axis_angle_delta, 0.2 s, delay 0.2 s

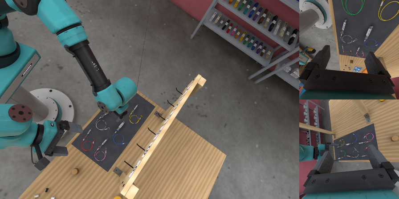R 593 -133 253, 74 20 -64, -22 -82 -52, 94. L 668 51 139, -17 -23 -96, 93 -36 -7, 94. Camera 764 -145 897, 6 39 -92, 93 32 20

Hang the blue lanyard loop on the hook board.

right position: 0.3 -3.1 0.0; rotation: 0.07 0.04 -1.00 3.0
left position: 0.8 -0.9 -0.3; rotation: -0.07 -0.05 -1.00 2.7; gripper: 5.4
